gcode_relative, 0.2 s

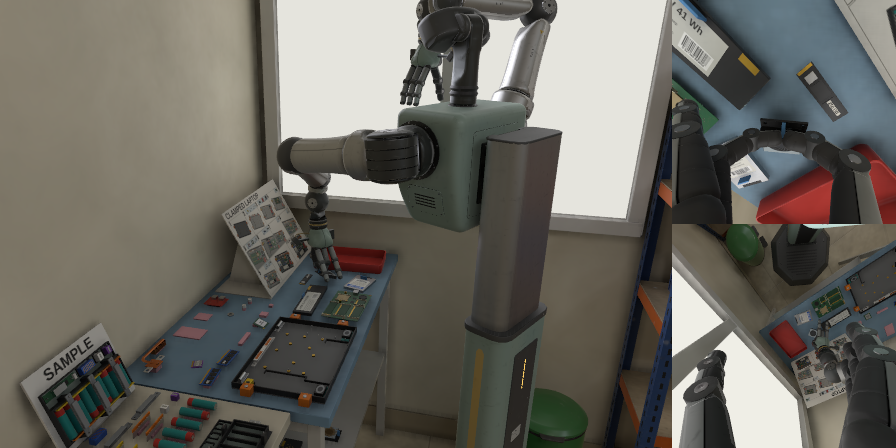R 292 -181 604, 0 0 -100, 0 100 0, 126, tips 0 -75 145, 23 74 147, 0 74 147, -23 74 147. L 536 8 43, -10 3 -99, 95 -30 -10, 0, tips 0 8 128, 23 -92 138, 0 -9 130, -23 -92 137. Base. Camera -660 1139 790, 66 -67 -34, -71 -71 0

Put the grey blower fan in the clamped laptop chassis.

T2 G91 G1 X-4.3 Y4.3 Z5.2 A0.4 B-0.3 C2.5 S0.0
T2 M100 (ring) 0.0 1.5 1.4
